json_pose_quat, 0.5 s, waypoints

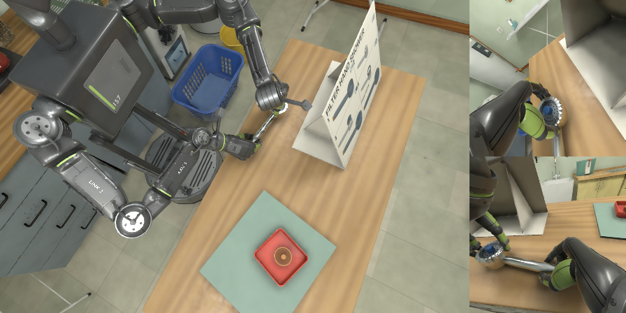R 506 63 14, 19 66 -72, 96 -28 0, 11, tips 15 28 124, 16 63 125, 6 45 66, -10 42 59, -21 40 53. L 546 203 47, 1 -1 -100, 6 -100 1, 62, tips 15 -9 125, 24 -85 125, 6 -87 125, -10 -40 62, -21 -39 56. Base. Camera 631 -249 783, -21 27 -94, 92 38 -9
{"right": {"position": [0.506, 0.063, 0.014], "rotation": [0.224, -0.742, -0.556, -0.299], "gripper": 0.011, "thumb": [0.015, 0.028, 0.124], "index": [0.016, 0.063, 0.125], "middle": [0.006, 0.045, 0.066], "ring": [-0.010, 0.042, 0.059], "little": [-0.021, 0.040, 0.053]}, "left": {"position": [0.546, 0.203, 0.047], "rotation": [0.003, 1.000, 0.030, 0.003], "gripper": 0.062, "thumb": [0.015, -0.009, 0.125], "index": [0.024, -0.085, 0.125], "middle": [0.006, -0.087, 0.125], "ring": [-0.010, -0.040, 0.062], "little": [-0.021, -0.039, 0.056]}, "base": [0.000, 0.000, 0.000]}

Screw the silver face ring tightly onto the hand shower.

{"right": {"rotation": [0.223, -0.742, -0.557, -0.299], "gripper": 0.000, "thumb": [0.015, 0.033, 0.123], "index": [0.016, 0.058, 0.124]}, "left": {"position": [0.547, 0.203, 0.048], "rotation": [0.001, 0.927, -0.374, 0.002], "gripper": 0.047, "thumb": [0.017, -0.046, 0.116], "index": [0.022, -0.066, 0.123], "middle": [0.006, -0.067, 0.121], "ring": [-0.010, -0.041, 0.058], "little": [-0.021, -0.040, 0.053]}}
